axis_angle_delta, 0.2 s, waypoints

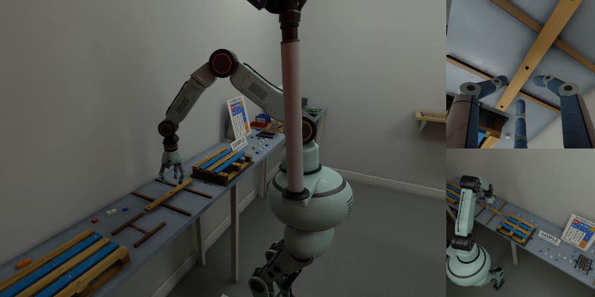R 464 211 872, -1 0 -100, 100 2 -1, 51, tips 0 -34 147, 29 17 147, -29 17 147. Base. Camera -295 965 1433, 51 -78 -37, -84 -54 -2

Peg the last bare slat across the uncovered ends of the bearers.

position: 0.8 2.8 -1.4; rotation: 0.59 -0.80 0.11 0.9; gripper: 5.1; thumb: 0.0 -0.1 0.0; index: 0.0 0.0 0.0; middle: -0.1 0.0 0.0
base: 0.0 0.0 0.0
